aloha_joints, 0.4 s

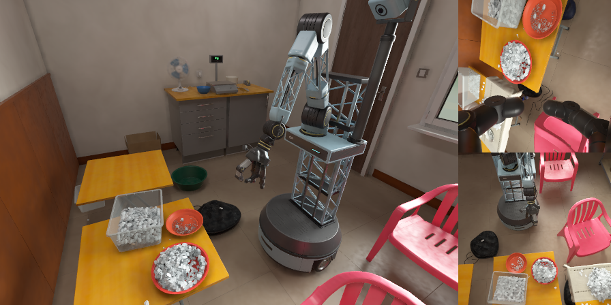R joints -21 24 -2 134 -145 13 -29, 643 165 340, 55 5 -83, -81 -21 -55, 24, tips 0 -26 158, 30 122 160, 0 21 160, -30 122 160. Torso joints 451. Camera 1100 892 923, -41 -79 -45, -89 45 3
[-0.374, 0.415, -0.039, 2.337, -2.539, 0.222, -0.508, 0.16, 0.000, -0.026, 0.158, 0.030, 0.122, 0.160, 0.000, 0.021, 0.160, -0.030, 0.122, 0.160, 0.451]

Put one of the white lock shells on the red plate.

[-0.069, 0.430, 0.167, 2.284, -2.703, 0.156, -0.403, 0.13, 0.000, -0.024, 0.157, 0.030, 0.124, 0.158, 0.000, 0.018, 0.159, -0.030, 0.124, 0.158, 0.451]
